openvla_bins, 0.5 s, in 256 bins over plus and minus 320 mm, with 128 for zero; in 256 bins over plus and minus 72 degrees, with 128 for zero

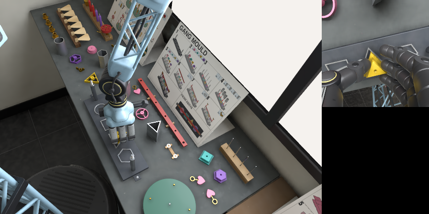R -149 96 951, -6 64 76, 26 75 -61, 17, tips 0 -20 175, 30 15 177, 0 20 179, -30 20 178. Camera 905, 6 -57 -82

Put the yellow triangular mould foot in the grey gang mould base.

126 130 130 128 129 127 4 128 128 128 128 128 128 128 128 128 128 128 128
